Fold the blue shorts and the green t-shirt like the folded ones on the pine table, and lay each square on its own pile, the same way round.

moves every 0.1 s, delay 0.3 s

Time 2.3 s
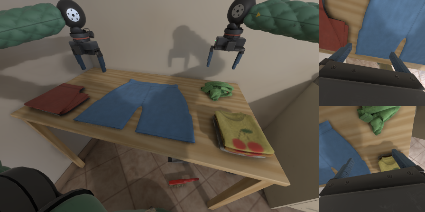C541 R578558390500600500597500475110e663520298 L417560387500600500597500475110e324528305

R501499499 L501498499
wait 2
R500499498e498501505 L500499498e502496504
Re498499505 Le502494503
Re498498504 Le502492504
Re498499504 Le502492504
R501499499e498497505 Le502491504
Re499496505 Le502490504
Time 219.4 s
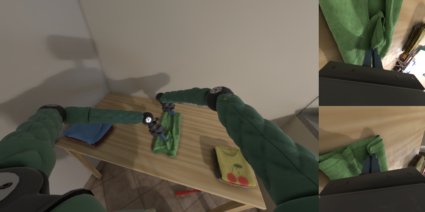C541 R536686428559579483576438480004e570578348 L511684363558576471568435465005e365602345

L500499499
hold
R502498498 L501498499
R502497498 L502497498
R503496498 L502496498
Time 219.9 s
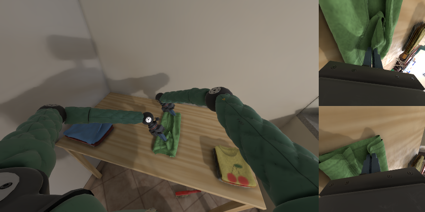C541 R536686428560578483576438480004e569578348 L511684363558576471568435465005e365602345

R504495497 L502496498
R505495497 L503495498
R505496497 L504496498
R506497497 L504497498
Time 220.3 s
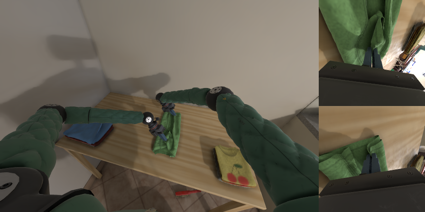C541 R537685428560578483576438480004e570577348 L512683362558576471568435465005e365602345

R506499497 L503499498
R505501497 L502501498
R504503498 L502503498
R503502498500500500505 L502503499500500500504
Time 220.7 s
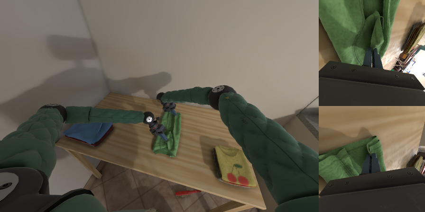C541 R539685427560578483576438480004e572576348 L513682362558576471568435465005e366602346

Le505501503
hold
hold
R501498498500500500508 L500499498500500500508
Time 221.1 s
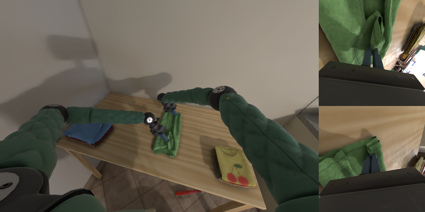C541 R539686427560578483576438480004e573577348 L513684362558576471568435465008e366602346

L500498498
R500497499501500501506 L500497498501500501506
R499496499501500502500 L500496499501499502500
R497495500501500503504 L498495500502497503504
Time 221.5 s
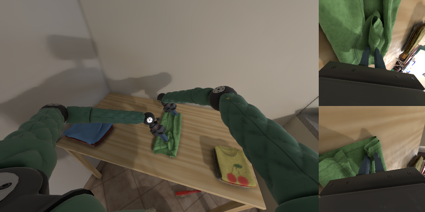C541 R540686427560578483576438480015e573577348 L513684362558576471568435466016e366602346

R493493500501500504500 L495494501504496505500
R490491501502500505504 L492491501505495506503
R489489502502500506500 L491488502506495506500
R491488502502500506503 L490488501506496506503
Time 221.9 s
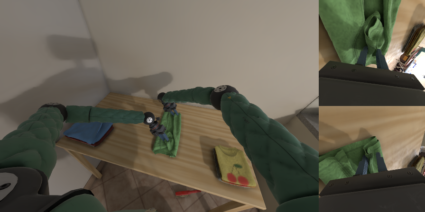C541 R538685427557581484578441479025e574576348 L512682362555579475572439466026e365600346

R493487501502501506500 L490488501506497506500
R497487497503505507500 L490488500506500504500
R501487493505510508500 L490489498506507502500
R505486487506513508500 L489489496506511501503
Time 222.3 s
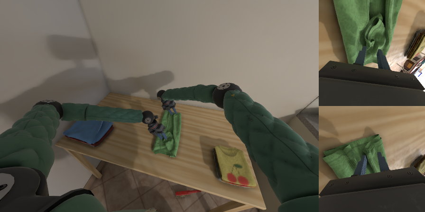C541 R534680429550585486582448477032e577573348 L508678364550585485579448466032e363595346

R507483482506514508500 L488488496507513501500e495488500
R509482477506514508503 L487487495507513500500
R511481473506515508500 L487486494507513500500
R512482469506515508505 L487488493506513500500
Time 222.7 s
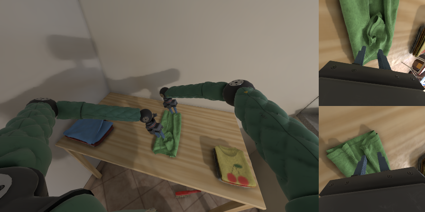C541 R535674423536592486582461458032e590567347 L502673363546588487573455449035e359590345

R512482467506514508500 L487489493506513500500
R512483464506514509500 L487489493507513500503
R512483463506515509500 L487489493507512501500
R510485464505515508500 L489490493507512501504
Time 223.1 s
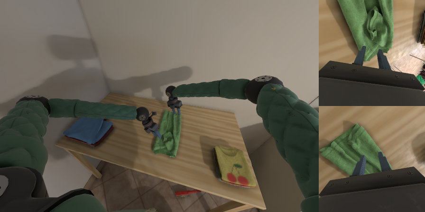C541 R539668413525596488576473441037e611561341 L497669361544589487563459434035e354586342

R508487464505514508500 L490492493507513500500
R504490466506514508503 L491494493506513500500
R501492468506514508500 L493495492506512500500
R497494469504514508500 L496496493506512500500
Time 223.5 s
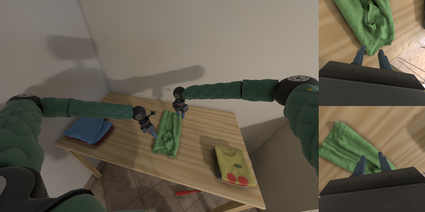C541 R543662398511599493564488424037e630557332 L492665359541590489550467420039e350583340

R495497472502514507500e516506488 L497498493506512500500e502496503
R493499472501513506500e512505491 L498499493505512500500
R492500473500513506500 L499499494505511500500
R491501472499513506500 L499500493505510500500
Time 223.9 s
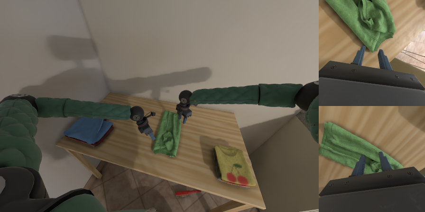C541 R542660386499600499548499412040e642558324 L489664356540591489535474410039e348581339

R492501472499513506500 L499500493505510500500
R492502471499512506500 L499502493504511501500
R491502471499512506500 L500502493504511501500
R491504471499513506500 L500503494504510500500
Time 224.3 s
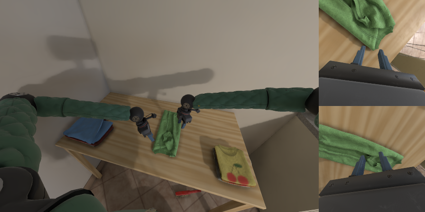C541 R538660375491600499531502405040e647560320 L488664354538592490521480404039e348580339

R490506471499513506500 L500503494505510500500
R491507471499513506500e508514491 L500504493505511500500
R491507471500512506500 L501505493504511500500
R490508470500512506500 L502506494504510500500
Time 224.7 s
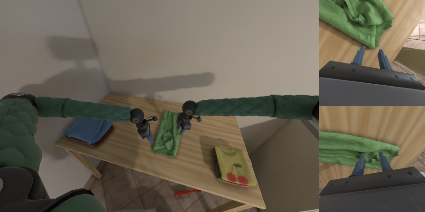C541 R534662364483599501513503401040e652565315 L488666352536593490506487401039e348580339

R490510471499512506500 L502507494505510500500
R490511471499513506500 L502507494505510500500
R490512471499512506500 L502508494504510500500
R491511474499510505500e503520492 L502507495503509500500
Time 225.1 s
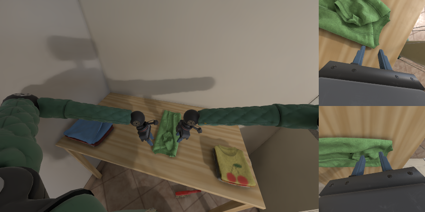C541 R529667351474596504492502400040e656572311 L488670350534593490489494401039e350582340

R492510478500509504500e501517494 L502507496503507500500
R493508484500507503500 L502505497503505500500
R495506487500505502500 L502503497502504500500
R498503492 L502501497501503500500
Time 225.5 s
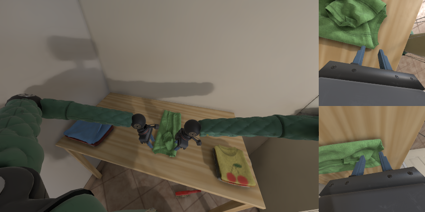C541 R526671342469595507479501402040e658580307 L489673349534594490478498402039e351583342

R500501496500501501500
hold
hold
hold
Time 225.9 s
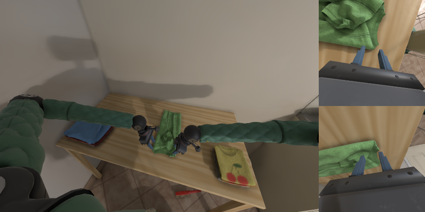C541 R524674339467594509474500403040e658584305 L489674348533594491474500404039e352584342

L500499499
hold
R501499499 L501499499
R502499499
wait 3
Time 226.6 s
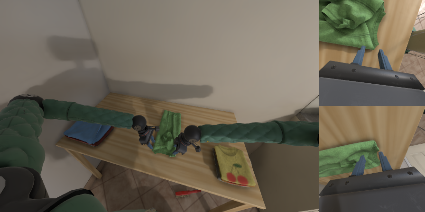C541 R525674339467594508474500403040e659584305 L489674348533594491474500403039e352584342

R500500498500500499500 L501500498501500501503
R500501497501500498500 L502502497503500503500
R500504496502500496500 L502504495504500505500e512501511
R500506496502500495503 L502506494505499506500
R500507496503500493500 L502507496507499508500
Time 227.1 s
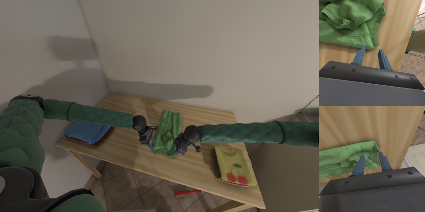C541 R525674339468594509474500403040e658584305 L489675348532594492474500403039e353585343

R501508496503500492504 L502508496507499509500
R501509497503500493500 L501508497507499509500
R501509498503501494500 L500509498506500507503
R501510498 L500509498504500505500
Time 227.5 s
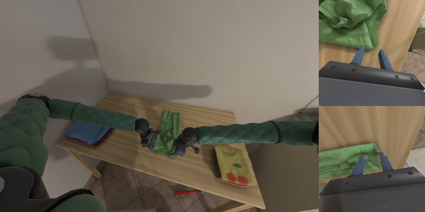C541 R525677338476596512474506404044e654586309 L490678347523597500474506403042e358586347

R501510498e494503504 L500509498502500502500
R501510498e495502503 L500509498
R500508499e498504501 L500508499
R500506499e498506500 L500506499
